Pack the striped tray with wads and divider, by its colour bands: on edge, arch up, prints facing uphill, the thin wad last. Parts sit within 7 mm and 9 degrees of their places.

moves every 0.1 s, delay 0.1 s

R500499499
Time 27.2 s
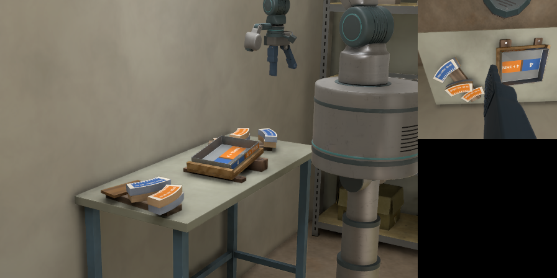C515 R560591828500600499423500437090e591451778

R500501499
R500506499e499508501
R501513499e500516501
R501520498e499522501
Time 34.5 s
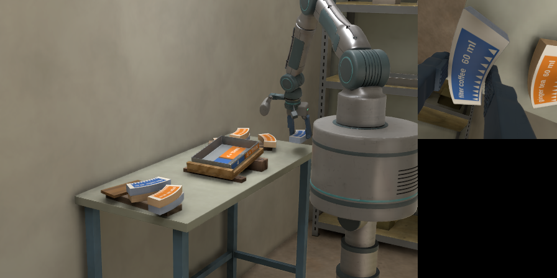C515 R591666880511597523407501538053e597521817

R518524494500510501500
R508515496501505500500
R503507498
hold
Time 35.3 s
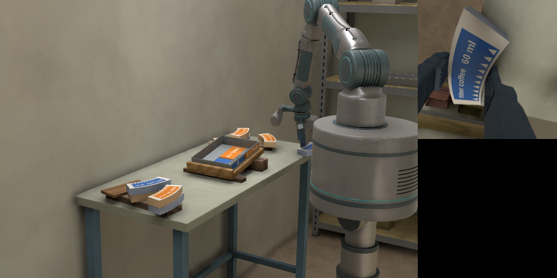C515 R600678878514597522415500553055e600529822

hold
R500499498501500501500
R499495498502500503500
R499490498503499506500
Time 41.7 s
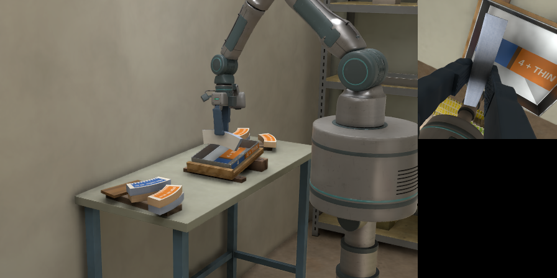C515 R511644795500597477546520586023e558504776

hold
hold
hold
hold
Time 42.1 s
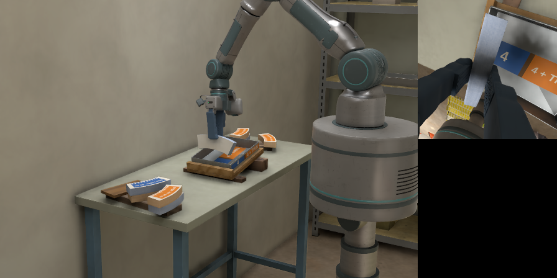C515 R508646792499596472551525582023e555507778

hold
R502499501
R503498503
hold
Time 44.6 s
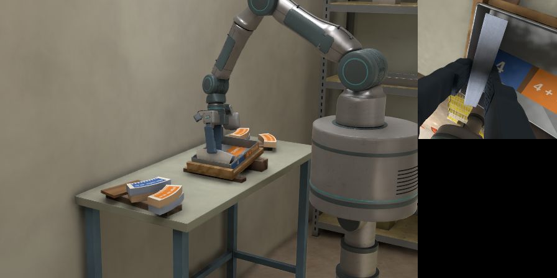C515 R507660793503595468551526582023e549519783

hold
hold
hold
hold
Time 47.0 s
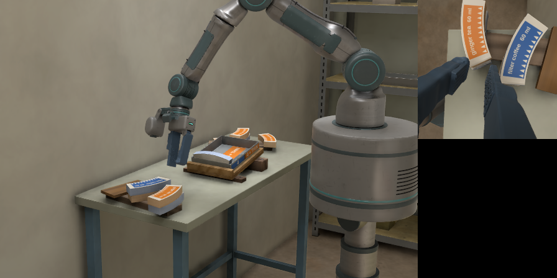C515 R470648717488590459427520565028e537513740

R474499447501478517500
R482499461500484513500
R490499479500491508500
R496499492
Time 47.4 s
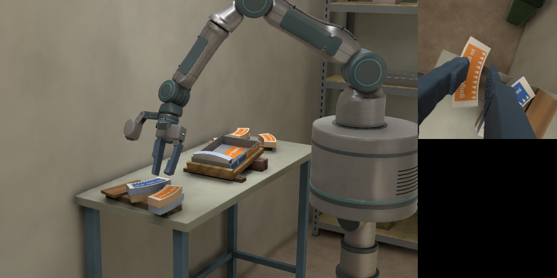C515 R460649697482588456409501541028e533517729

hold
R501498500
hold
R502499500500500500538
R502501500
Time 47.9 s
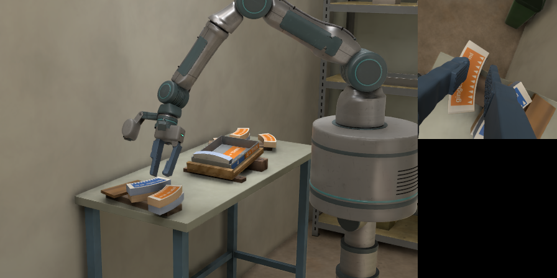C515 R459649696481588456408500540028e533518727

R502505501
R502508501
R502510501
R502511501500500501500
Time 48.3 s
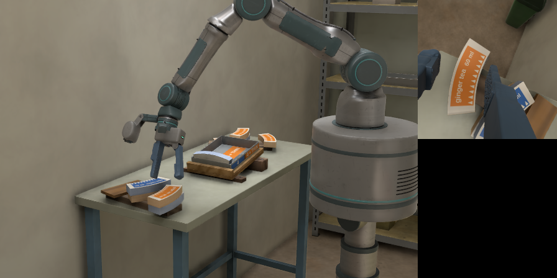C515 R460651696481588456408500540066e532519727

R503513501
R503514502
R502515501
R502518500
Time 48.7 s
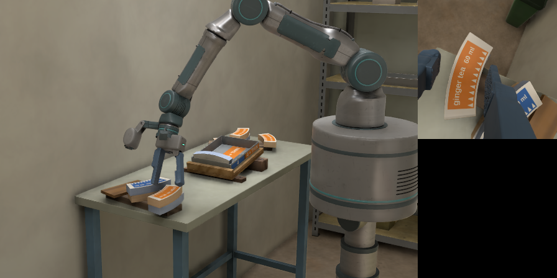C515 R460657697481588456408500540066e530523728

R503516499
R504511499
hold
R502500500
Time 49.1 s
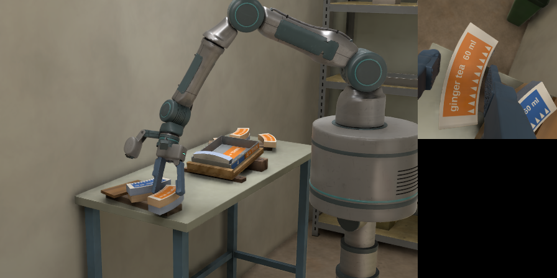C515 R461664697481588456408500540066e528528728

hold
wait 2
R502498500500500500460
R502498500500500500460
R501499500500500500460
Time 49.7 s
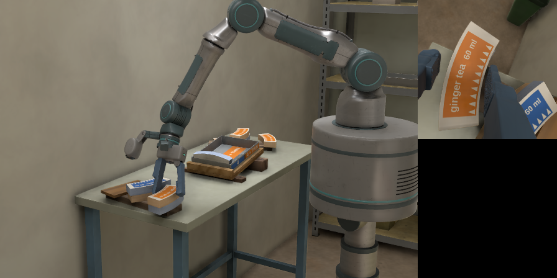C515 R461664697481588456408500540066e528528728

R501499500500500500460
R501499500500500500490
R501499500500500501490
R502496501500500501490
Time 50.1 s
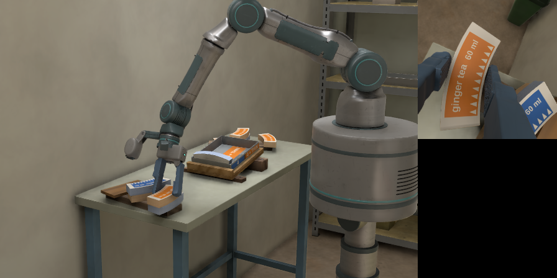C515 R461664697481588456408500540053e527528728

R504492502
R511486507499500500500
R521481514498500500500
R532482522498500500500
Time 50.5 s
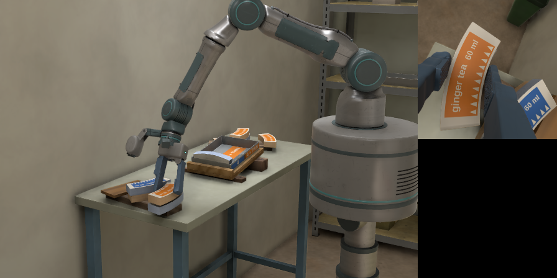C515 R463662698480587455408500540053e529525729

R542490530498501500500
R549499535498503500500
R553506538498504500500
R554511539500504500500
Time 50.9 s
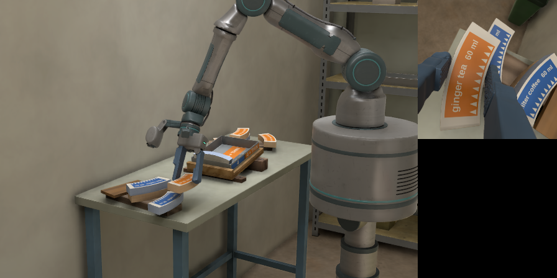C515 R478657710478586453409500542053e534516737

R554515540501505499500
R551520537502505499500
R545525533502505499500
R536528525502504498500
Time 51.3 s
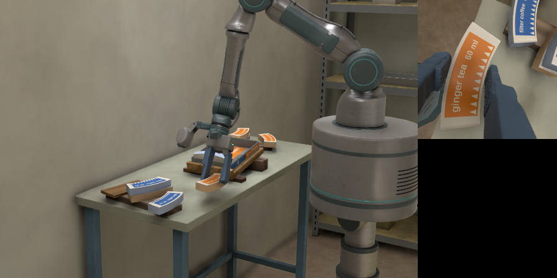C515 R500663727475586455413500549053e537515751

R525526517502503498500
R515520509
R507512504
R502505501
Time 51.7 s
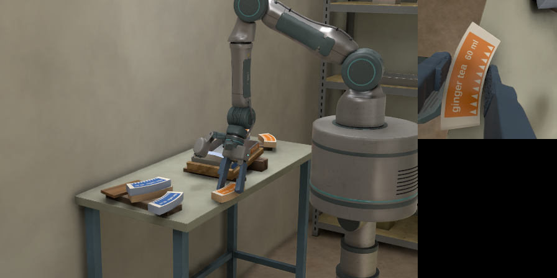C515 R511674735475587458415500553053e535523760

R501502500501500500500
hold
hold
R501502500501500500513
hold
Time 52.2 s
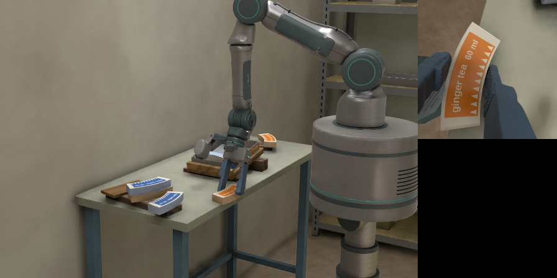C515 R511675735474587458415501553053e534524760

hold
hold
R501496499
R501488500
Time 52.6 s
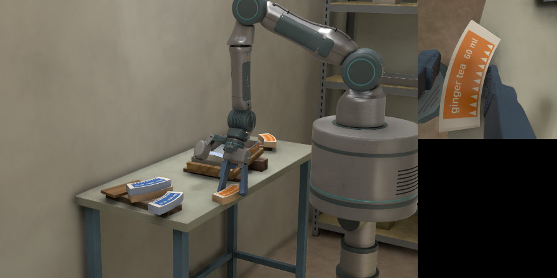C515 R511676735475587459415500553066e534524760

R499481500
R496483497
R491488492499499499500
R483486484497498498500
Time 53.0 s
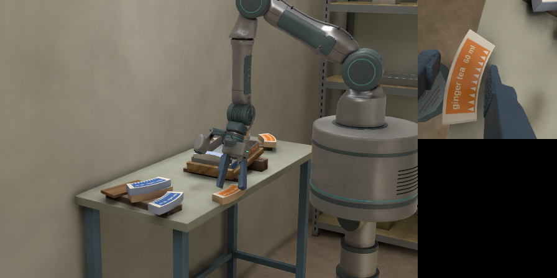C515 R510670734475588459415500553066e537519758

R474479477497497497500
R465480469498496496500
R458484463500495494500
R454488461503496494500
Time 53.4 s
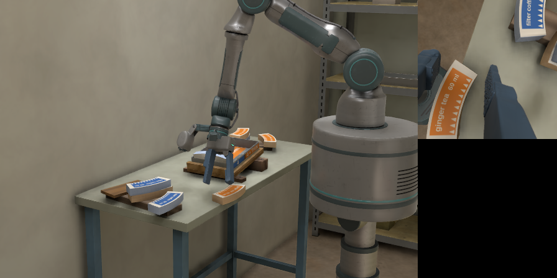C515 R497664723482587455413507548066e536515749

R453489461505497495500
R453489461507499496500
R453488462509500498500
R453489462511502500500
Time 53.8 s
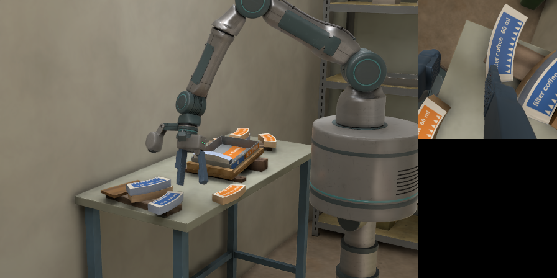C515 R476660707491592462411510545066e533518733

R455489465511504502500
R465492473509504503500
R478494483506504503500
R490496492
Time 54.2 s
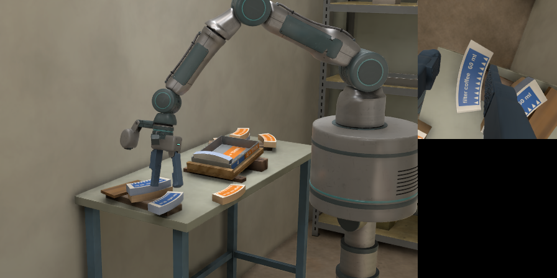C515 R459656693488596476413501549066e531522719

hold
hold
hold
hold
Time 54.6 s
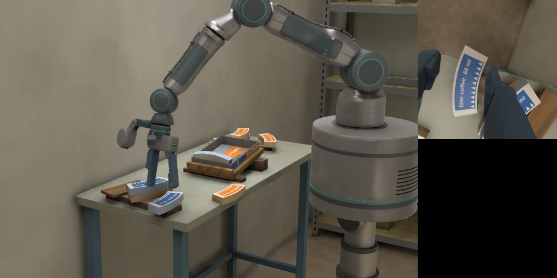C515 R457656692487597478414500551066e531523717

R502503501
R502509502500501500500
R503518504500502500500
R504524505500502500500
R504527504500502500500
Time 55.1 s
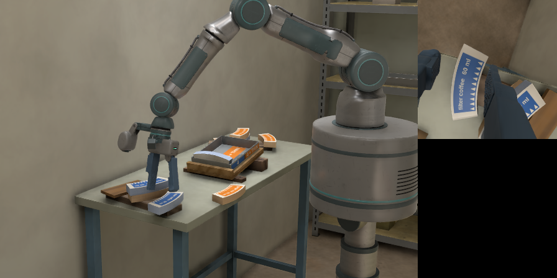C515 R458660693486597478415500552066e530526717

R503524501
R503516499
R503508499
hold
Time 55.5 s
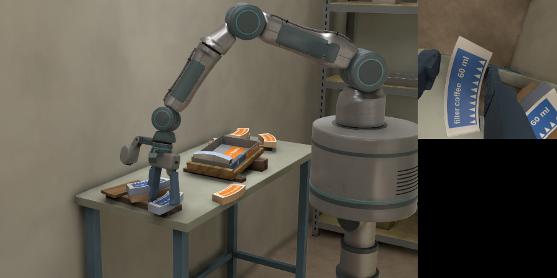C515 R459671694486597478416500554066e527533717

hold
hold
R501498500500500500460
R501499500500500500460
R502499500500500500460
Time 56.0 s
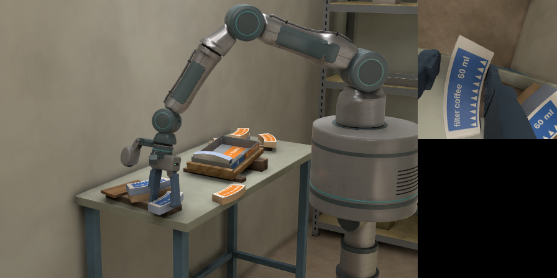C515 R459671694486597478416500553066e526533717

hold
R501498500500500501460
R501498500500500500490
R503496499500500500490
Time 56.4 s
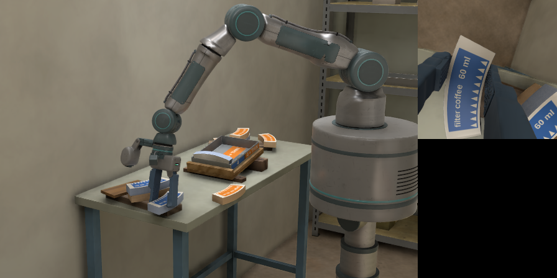C515 R459672694486597478416500553053e526533717

R505492499500501500490
R512487499499502500500
R523482499498503499500
R535485498497504499500
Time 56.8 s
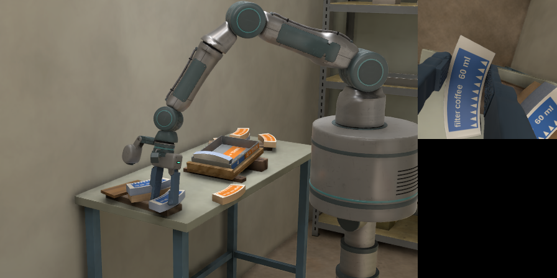C515 R461669694486596478416500555053e528530717

R544492497497505499500
R544505497499505499500
R537515498502504500500
R527522499503503500500
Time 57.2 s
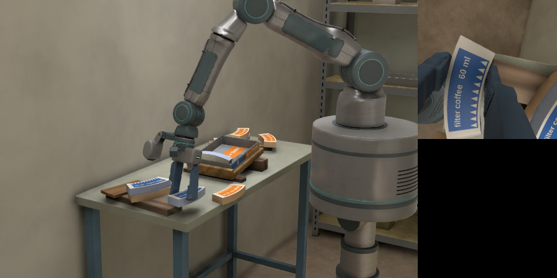C515 R477666693485596476420503561053e533520716

R516524500503501500500
R508519501
R504512501
R502504500
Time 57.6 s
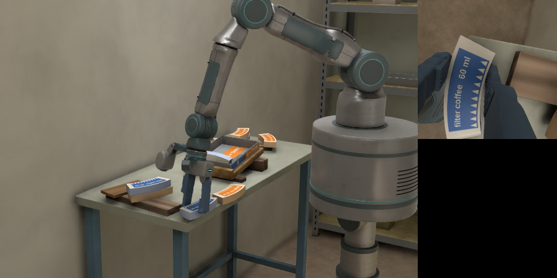C515 R484676693484597480422500562053e531525713

hold
R502500500
hold
R502500500500501500500
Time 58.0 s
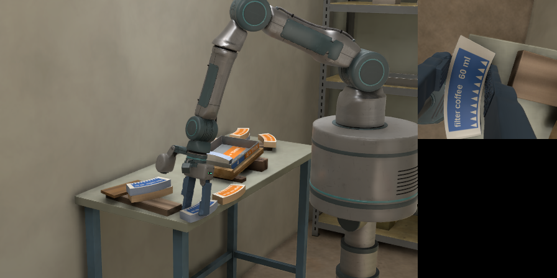C515 R484677693484597480422500562053e530526713

hold
hold
R502500500500500500510
R502500500500500500507
hold
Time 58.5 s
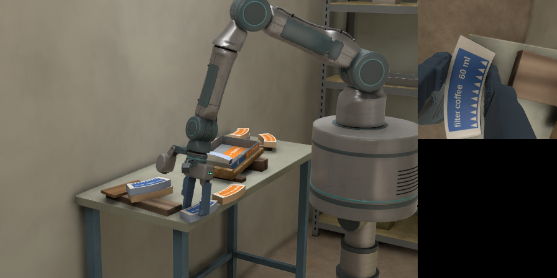C515 R484677693484597480422500563053e530526713

hold
hold
hold
R503496501502500501500
R504492504506500503500
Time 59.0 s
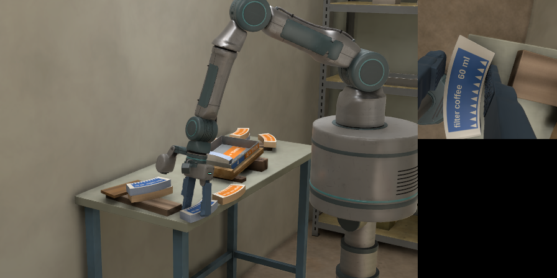C515 R484677693484597480422500563060e530526713

R505487505511500507500
R506483505517500512500
R511485505522499516500
R517490505524497520500
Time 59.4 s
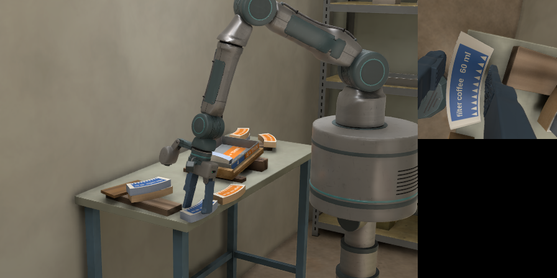C515 R485673695475597494423484562060e534520707

R519495504525497523500
R515496502526498525500
R511498501526500527500
R506498500526503530500
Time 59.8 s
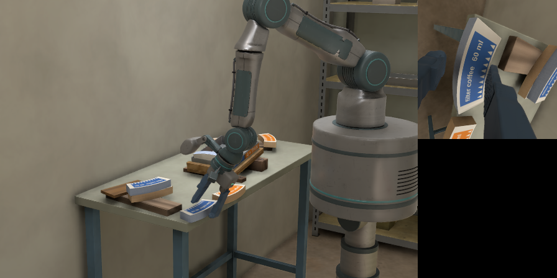C515 R491670696446580525433441545060e540523688

R504498499523504528500
R503498499517503522500
R503498500510502514500
hold
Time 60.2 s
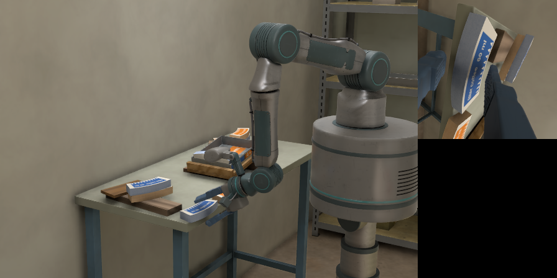C515 R492669696423544547463410523060e544545668

hold
hold
hold
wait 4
R500499500500500501460
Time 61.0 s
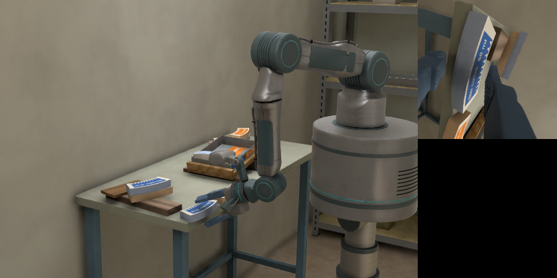C515 R492669696422538549468407520060e545549666

R500499500500500501460
R501499500500500500460
hold
hold
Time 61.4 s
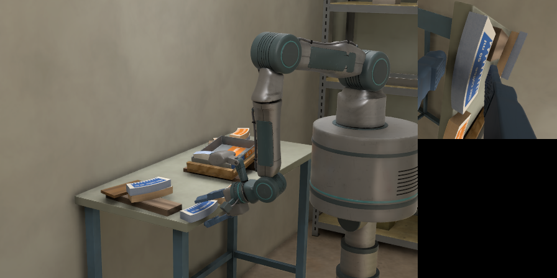C515 R492669696421538549468407520060e545549665

R501499501
R501499501500500500460
R501499501500500500477
hold
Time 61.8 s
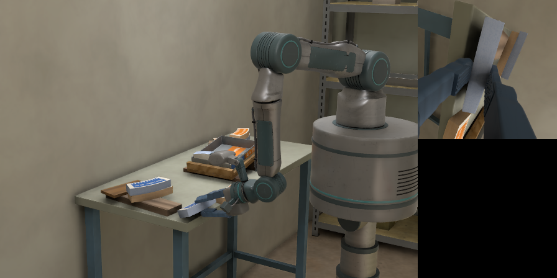C515 R492669696421538549468407520023e545549666

hold
R501496502
R502491504498501499500
R503481511494502498500
R504471522490505495500
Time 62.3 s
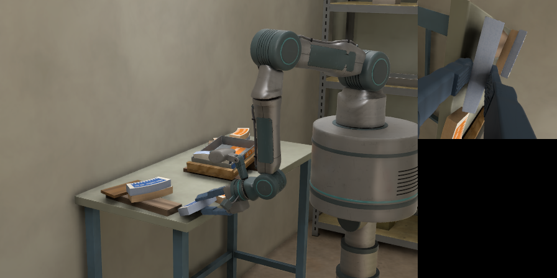C515 R493667697422539549467408522023e545547666

R506467537484509493500
R508468549477513493500
R510471557473517493500
R512473562471520494500
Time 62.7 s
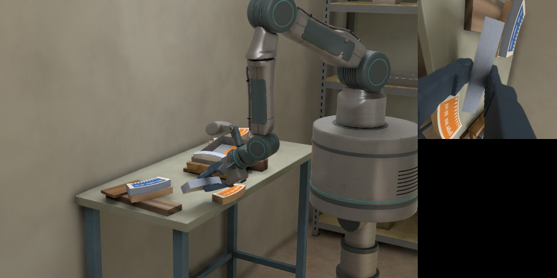C515 R495654713434559546465422551023e543524683

R512476563471523496500
R512479563472524497500
R512482562473525497500
R512484562474526497500
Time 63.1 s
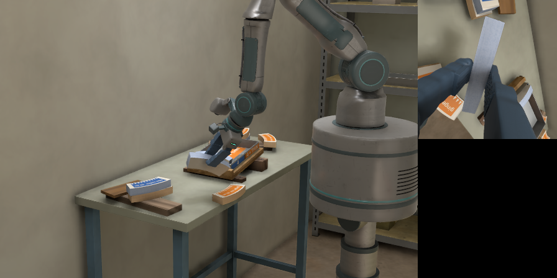C515 R500645740452581534484454587023e547501716

R512486562474526495500
R512489562474525493500
R513492562474523492500
R512495561474520492500
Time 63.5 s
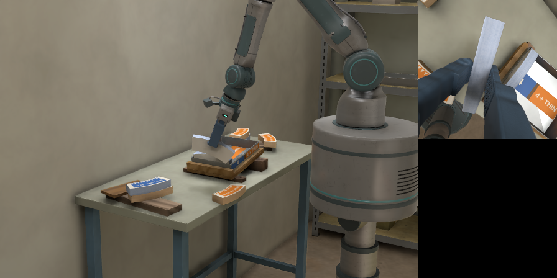C515 R504640766469594514518491598023e557491744

R513498559475518492500
R514500558477517491500
R512500551482514490500
R509501537489510491500
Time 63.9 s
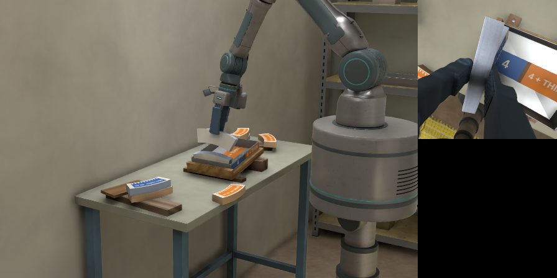C515 R508639791481597486543521588023e563495768

R506500520495505494500
R503499506499502497500
hold
hold
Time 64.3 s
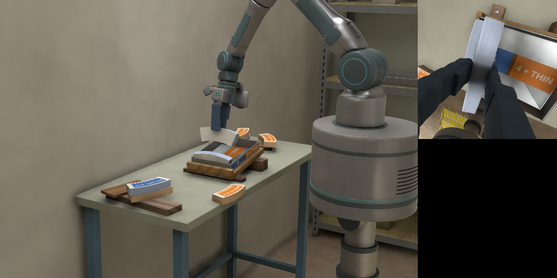C515 R510640799487597480551524583023e563500777

hold
hold
R501503500
R500508499
R499516499
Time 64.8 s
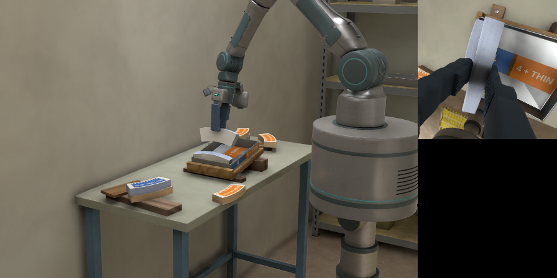C515 R510641798487597480551524583023e562500777

R499522500500500499500
R501526501
R501526501
R502522501
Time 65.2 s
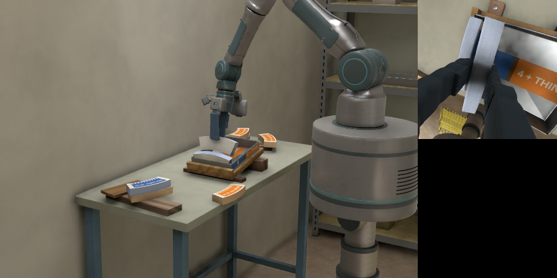C515 R509650799489597480551523583023e558506780

R502517500
R501510500
R501505500
R501501499
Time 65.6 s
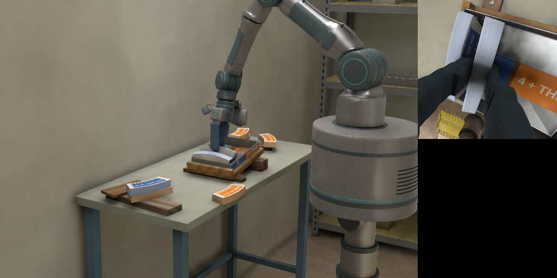C515 R509658799488597480551523583023e555512782

hold
hold
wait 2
R501499500500500500510
R501499500500500500505
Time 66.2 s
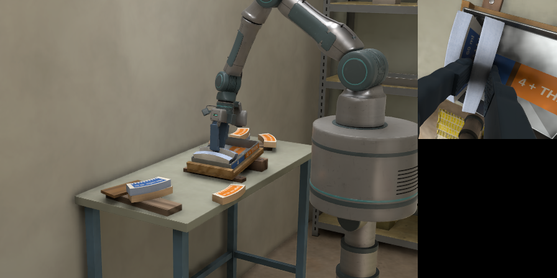C515 R509659799488597480551523583023e554512783

hold
hold
R501498499
R501492498
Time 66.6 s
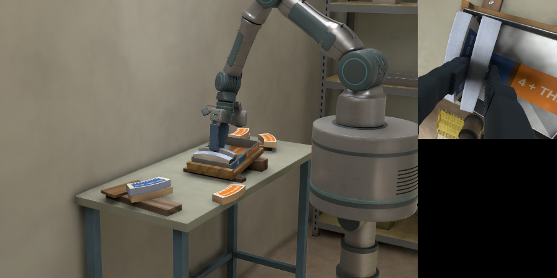C515 R509659799488597480551523583028e554512783

R500486497
R499480495
R497478492
R494484490500498500500
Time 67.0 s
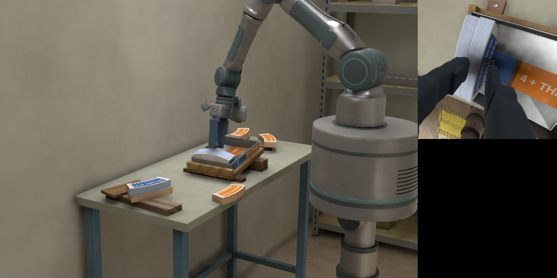C515 R508653797488597480551523583028e556509780

R491490488501495500500
R484490481501491501500
R476487472502487502500
R468490461503483502500
